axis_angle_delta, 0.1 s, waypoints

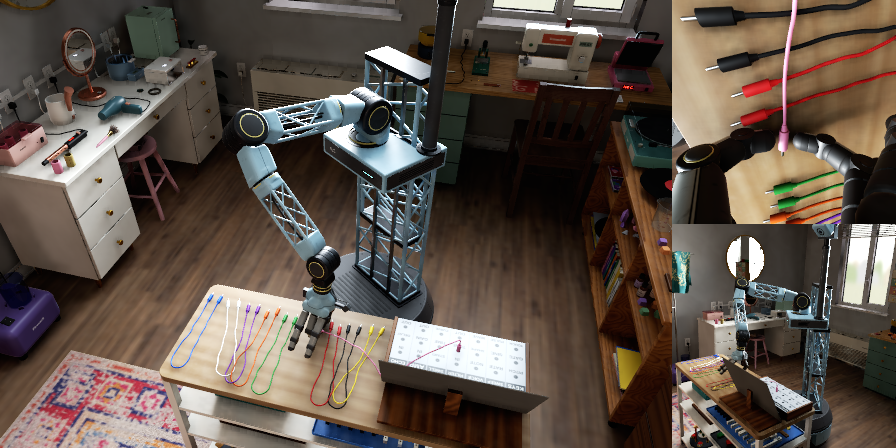R 545 361 7, 13 6 -99, 90 41 14, 20, tips 0 -22 158, 30 124 157, 0 21 160, -30 124 157. Base. Camera 1189 1318 1410, -46 -62 -63, -80 60 0

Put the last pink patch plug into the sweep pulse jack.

position: 0.1 0.0 0.0; gripper: 0.7; thumb: 0.0 0.5 0.0; index: 0.0 0.0 0.0; middle: 0.0 -0.8 0.0
base: 0.0 0.0 -0.1
